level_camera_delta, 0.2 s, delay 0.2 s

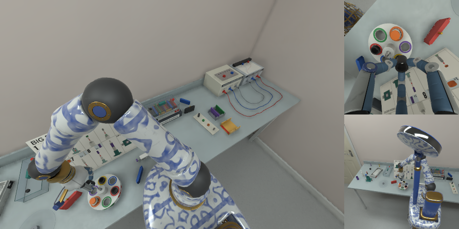R -376 654 126, 0 100 1, -82 0 58, 24, tips 0 -20 146, 18 10 146, -17 10 146. Base. Camera 1597, 0 78 62, 100 0 0

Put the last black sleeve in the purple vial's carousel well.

R485531486500500501486t500513494i485490492m513491493 B500500500
